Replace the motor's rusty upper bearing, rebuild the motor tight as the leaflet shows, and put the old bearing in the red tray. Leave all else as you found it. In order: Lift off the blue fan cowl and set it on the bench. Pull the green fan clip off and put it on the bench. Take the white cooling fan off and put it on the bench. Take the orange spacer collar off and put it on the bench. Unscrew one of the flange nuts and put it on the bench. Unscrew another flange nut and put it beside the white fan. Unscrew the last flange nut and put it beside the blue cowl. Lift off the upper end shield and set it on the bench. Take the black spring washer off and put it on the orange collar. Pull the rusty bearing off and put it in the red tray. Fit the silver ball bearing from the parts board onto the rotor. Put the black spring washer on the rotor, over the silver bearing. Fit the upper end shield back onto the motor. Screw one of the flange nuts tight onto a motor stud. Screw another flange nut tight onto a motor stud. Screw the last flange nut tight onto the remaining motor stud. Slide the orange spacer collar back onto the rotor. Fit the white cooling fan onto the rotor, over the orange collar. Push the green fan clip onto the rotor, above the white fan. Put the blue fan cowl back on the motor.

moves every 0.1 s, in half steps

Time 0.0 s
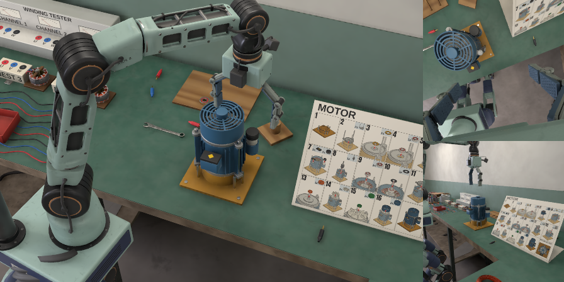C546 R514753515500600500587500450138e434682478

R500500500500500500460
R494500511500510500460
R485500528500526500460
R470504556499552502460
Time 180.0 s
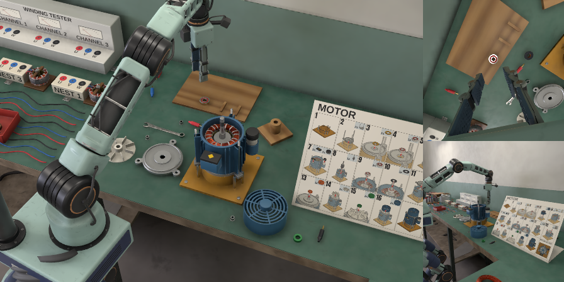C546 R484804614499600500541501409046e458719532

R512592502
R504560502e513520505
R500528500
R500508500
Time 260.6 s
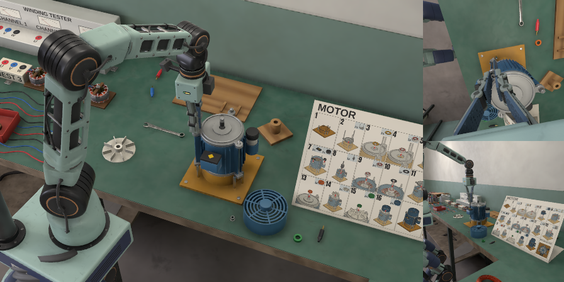C546 R482785540500600501529500596009e429681479

R500500500500506500500
R500500500500536500500
R500500500500568500500
R500500500500594500500
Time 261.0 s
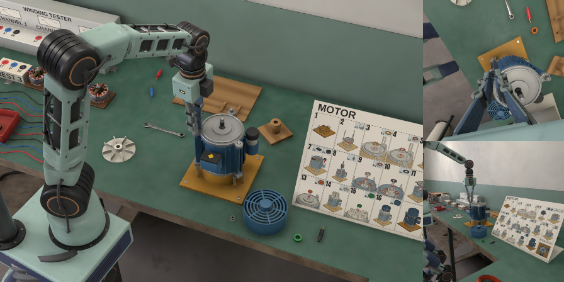C546 R482785540500600501561500579009e428681479

R500500500500610500500
R500500500500618500500
R500500500499618502500
R500500500499616502500
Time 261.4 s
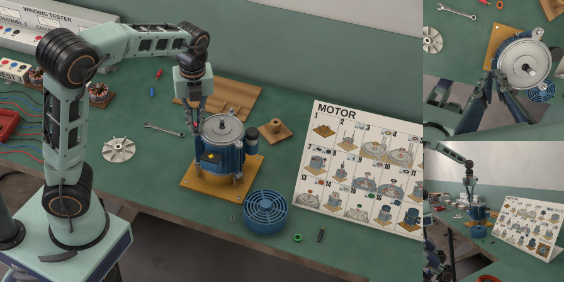C546 R482785540500600501600500504009e427681480

R500500500500618500500
R500500500500620500500
R500500500500618500500
R500500500500616500500
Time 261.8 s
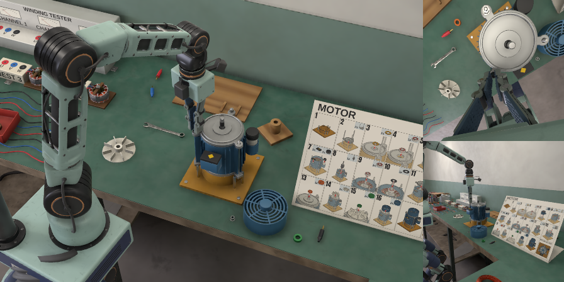C546 R482785540500600501566500425009e427681481

R500500500500618500500
R500500500500618500500
R500500500500618500500
R500500500500616500500
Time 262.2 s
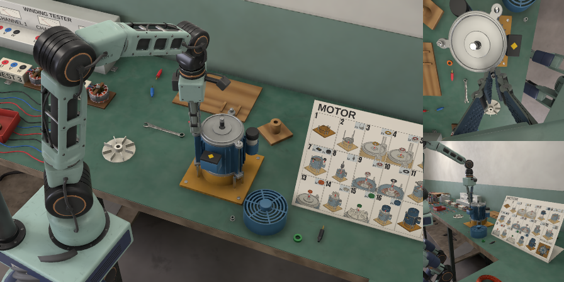C546 R482786540500600500483500401009e426681481

R500500500500616500500e504500497
R500500500500620500500
R500500500500616500500
R500500500500600500500
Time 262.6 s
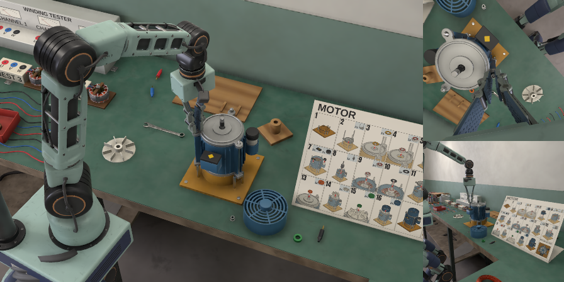C546 R482786540500600500414500450009e426681481

R500500500500584500510
R500500500500548500507
R500500500500518500500
hold
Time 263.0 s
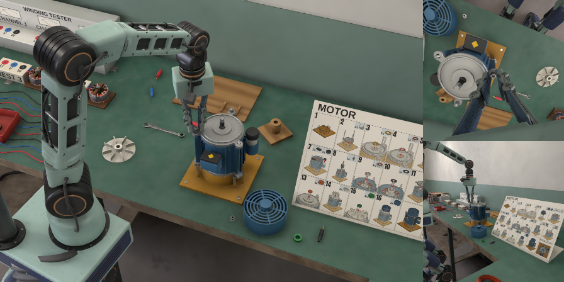C546 R482786540500600500402500478016e426681481

hold
hold
R500500500500464500500
R500500500500428500500
R500500500500404500500
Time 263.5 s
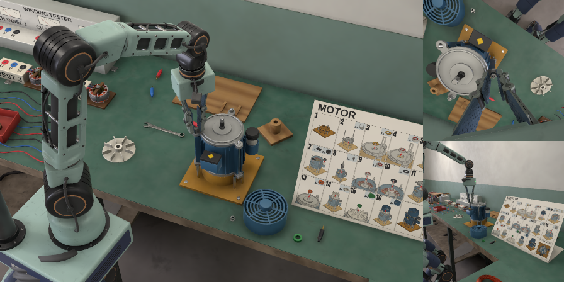C546 R482786540500600500412500453016e426681481

R500500500500390500500
R500500500500384500500
R500500500500382500500
R500500500500382500500
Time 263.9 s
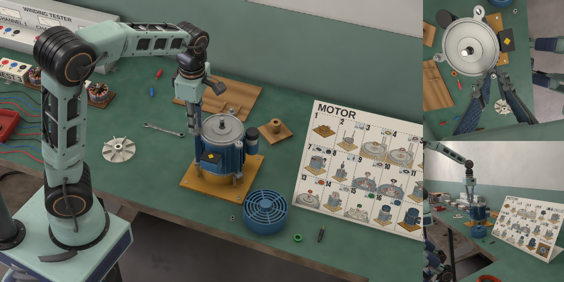C546 R482786540500600500478501402016e426681481

R500500500500384500500
R500500500500384500500e508502493
R500500500500382500500
R501500498500382500500
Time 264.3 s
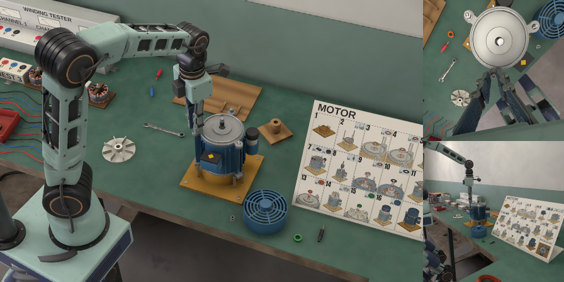C546 R482786540500600501562500421016e427681480

R500500500500384500500
R500500500500382500500
R500500500500382500500
R500500500500382500500
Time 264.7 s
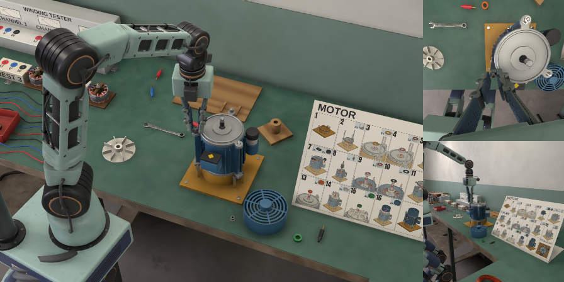C546 R482786540500600501600500499016e427681480

R500500500500384500500
R500500500500382500500
R500500500500384500500e508500493
R500500500500398500500
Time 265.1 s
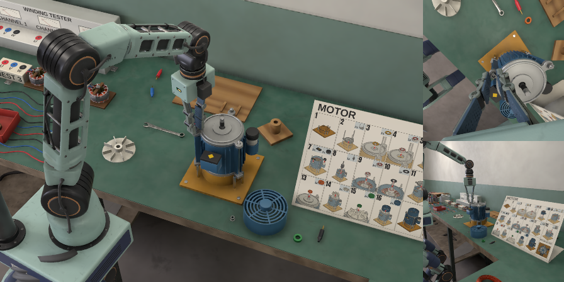C546 R482786540500600500564500577016e429681479

R500500500501418498484
R500500500501452498500
hold
hold
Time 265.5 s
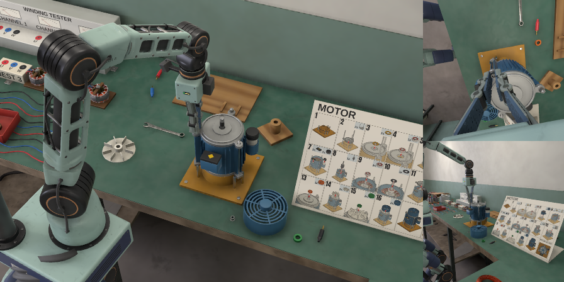C546 R482786540500600501529499596010e429681479

hold
hold
R500500500500506500500
R500500500500534500500
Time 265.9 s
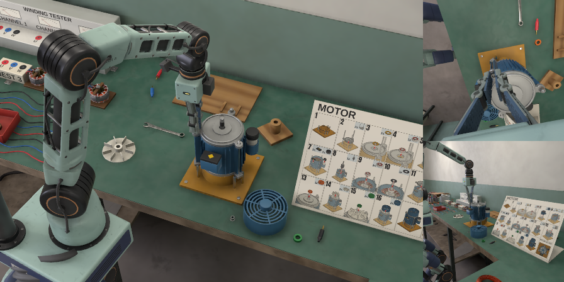C546 R482786540500600501531499595009e428681479

R500500500499568502500
R500500500499594502500
R500500500500610500500
R500500500500616500500
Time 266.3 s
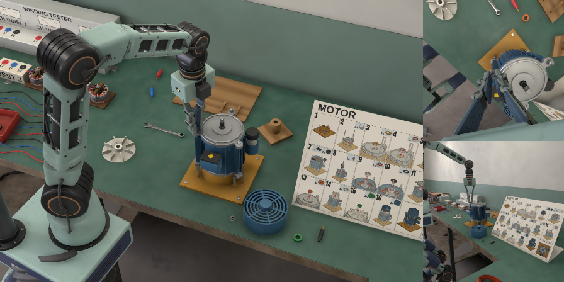C546 R482786540500600501583499556009e428681479

R500500500499618502500
R500500500499618502500
R500500500500616500500
R500500500500616500500
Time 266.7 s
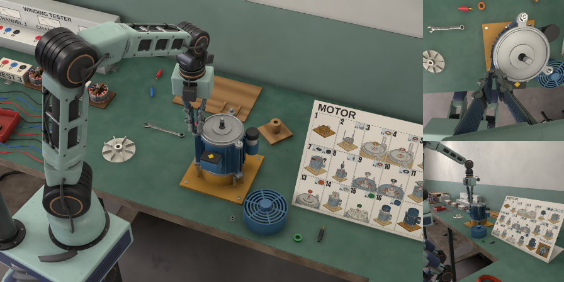C546 R482786540500600501596500471009e427681480

R500500500500618500500
R500500500500618500500
R500500500500616500500
R500500500500618500500
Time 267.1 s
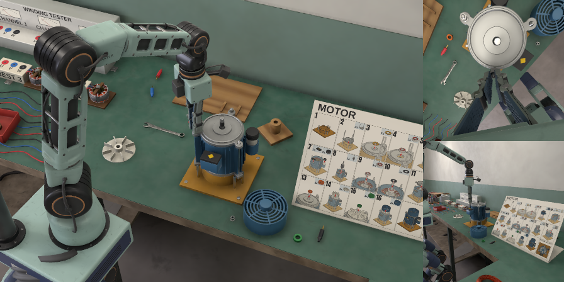C546 R482786540500600500537500407009e426681481

R500500500500616500500
R500500500500616500500
R500500500500618500500e504502497
R500500500500616500500
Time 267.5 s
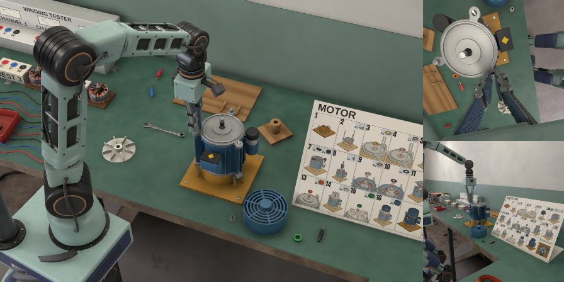C546 R482786540500600500451500413009e426681481

R500500500500614500500
R500500500500602500500
R500500500502584501510
R500500500500548500507
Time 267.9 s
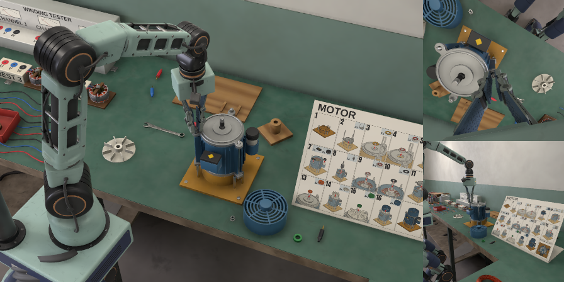C546 R482786540500600501404500471011e426681481

R500500500500516500500
hold
R501500498500494500500
R501500498500464500500
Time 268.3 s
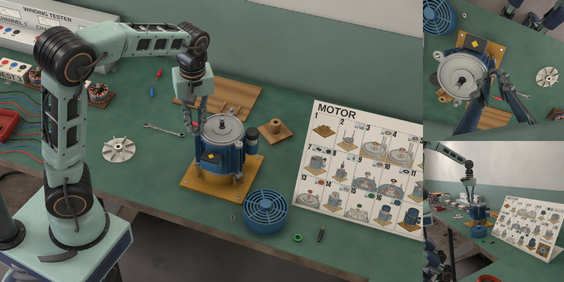C546 R482786540500600501403500477016e426681481

R500500500500432500500
R500500500500406500500
R500500500500390500500
R500500500500382500500
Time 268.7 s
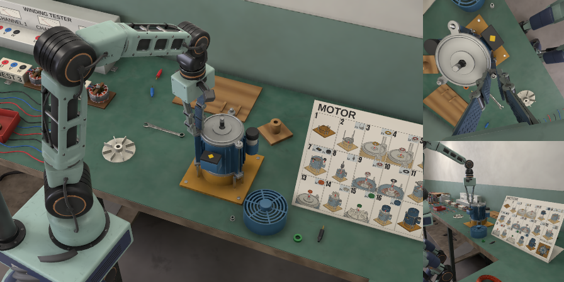C546 R482786540500600500438500421016e426681481

R500500500500384500500
R500500500500382500500
R500500500500382500500
R500500500500384500500e506500492
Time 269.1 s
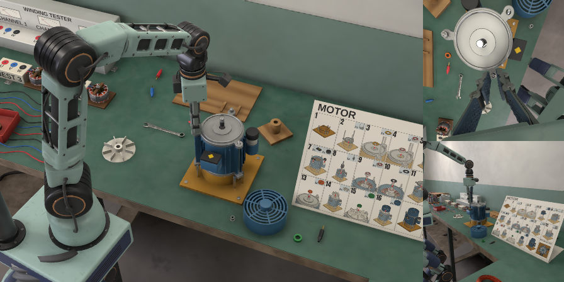C546 R482786540500600500521500402016e426681481

R500500500500382500500
R500500500500382500500
R499500502500382500500
R500500500500382500500
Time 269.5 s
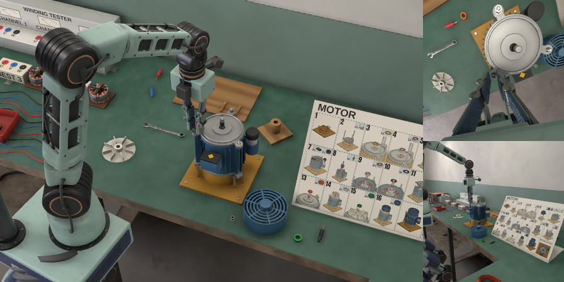C546 R482786540500600500590500455016e427681480

R500500500500382500500
R500500500500384500500
R501500498500384500500
R500500500500382500500
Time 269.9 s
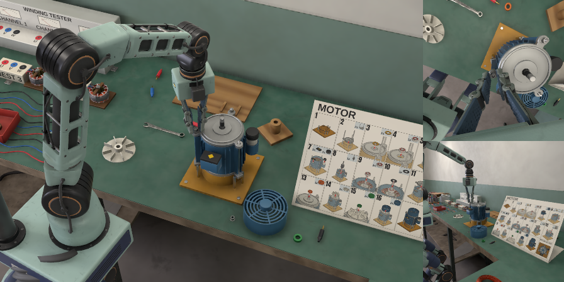C546 R482786540500600500591500541016e428681480

R499500502500384500500e508500493
R500500500500398500500
R501500498500416500484
R500500500500450500500
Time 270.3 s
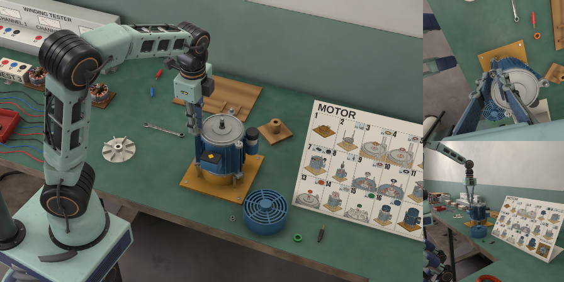C546 R482786540500600500537500593015e429681479

hold
hold
hold
hold
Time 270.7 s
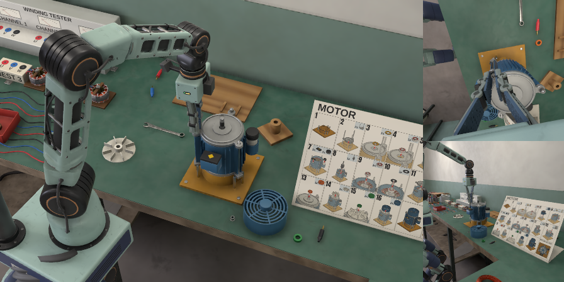C546 R482786540500600500529500596009e429681479

hold
hold
R500500500500534500500
R500500500500572500500
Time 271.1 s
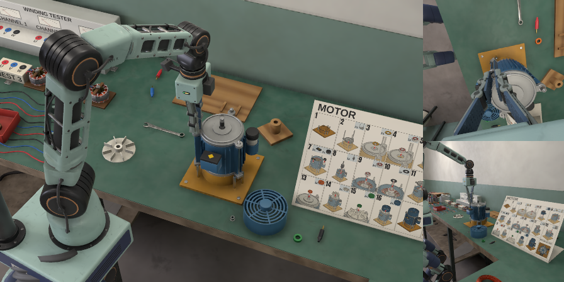C546 R482786540500600500539500592009e429681479

R500500500500598500500
R500500500500610500500
R500500500500614500500
R500500500500614500500
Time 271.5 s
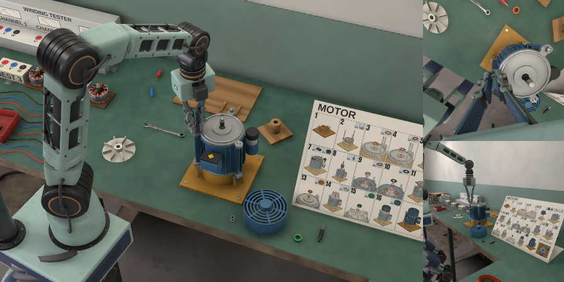C546 R482786540500600501593500536009e428681480

R500500500500616500500
R500500500500618500500
R500500500500616500500
R500500500500618500500
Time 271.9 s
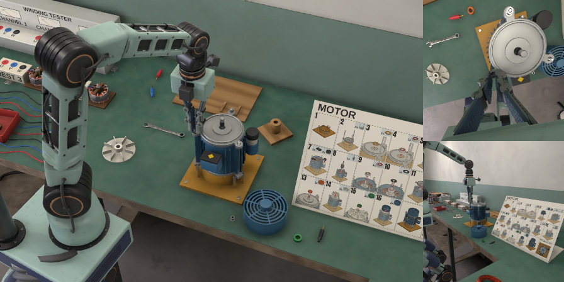C546 R482786540500600501587500451009e427681481

R500500500499618502500
R500500500499616502500
R500500500500616500500
R500500500500616500500
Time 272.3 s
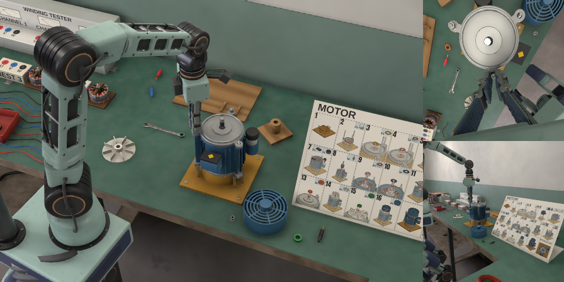C546 R482786540500600501517501401009e426681481

R500500500500618500500
R500500500500618500500e504500497
R500500500500616500500
R501500498500614500500
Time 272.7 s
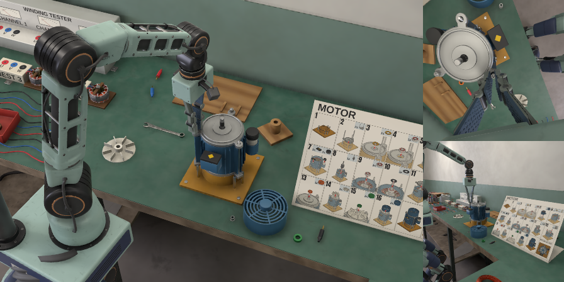C546 R482786540500600501434501425009e426681481

R500500500500604500500
R500500500500586500510
R500500500500548500507
R500500500500516500500
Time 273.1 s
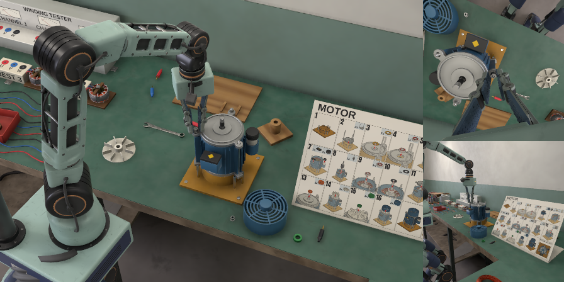C546 R482786540500600501403501477019e426681481

hold
R500500500500494500500
R500500500500464500500
R500500500500432500500
